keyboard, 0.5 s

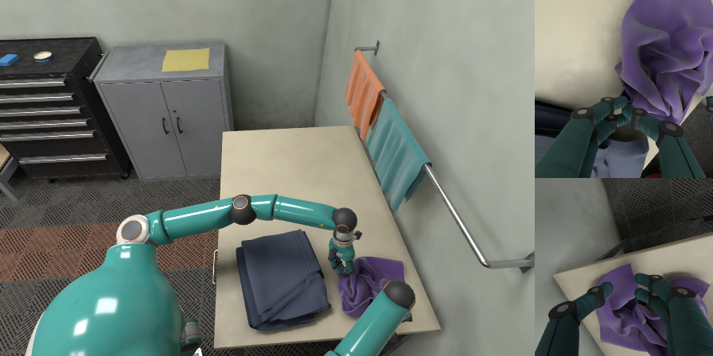R 356 947 295, 20 98 9, -97 18 17, 28, tips 0 -23 146, 12 22 147, -12 22 147. L 239 942 448, 10 98 -16, 56 -19 -81, 0, tips 0 6 144, 12 -3 146, -12 3 144. Base. Camera 1802, 0 74 67, 100 0 0

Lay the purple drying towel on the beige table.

R> d2 f4 w3 i4 e19 x2 thumb 0 1 0
